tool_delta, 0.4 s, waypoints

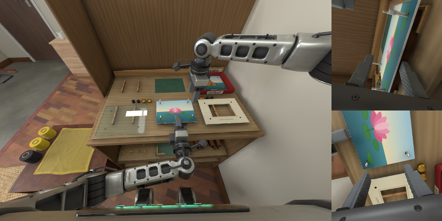R 125 350 377, 0 100 0, -6 0 100, 60. L 53 441 293, -6 13 99, 1 99 -13, 48. Base. Camera 1273, 0 78 63, 100 0 0

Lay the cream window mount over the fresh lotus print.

R474498514500500552500 L499497473496500500500 B500500500
